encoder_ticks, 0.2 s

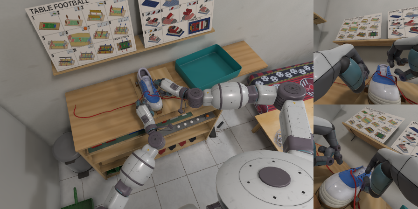R joints 113 45 -94 111 -5 -36 85, 843 -1 888, 60 30 -74, 60 43 67, 2, tips 24 42 133, 27 74 135, 9 55 92. L joints 62 37 -49 120 -42 -62 110, 792 101 874, 86 -28 -42, -50 -49 -71, 0, tips 30 -53 100, 26 -59 153, 8 -54 93. Torso joints 316. Base. Camera 176 271 1826, 51 -20 -84, -37 -93 0
3336,2560,976,3310,1991,1639,3015,2,24,42,133,27,74,135,9,55,92,2749,2471,1492,3416,1573,1339,3301,0,30,-53,100,26,-59,153,8,-54,93,316,0,0,2048

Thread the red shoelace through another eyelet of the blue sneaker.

3382,2531,955,3320,2132,1519,3029,0,24,45,131,27,71,133,9,55,91,2750,2472,1492,3418,1576,1339,3299,0,30,-54,99,26,-59,153,8,-54,94,315,0,0,2048
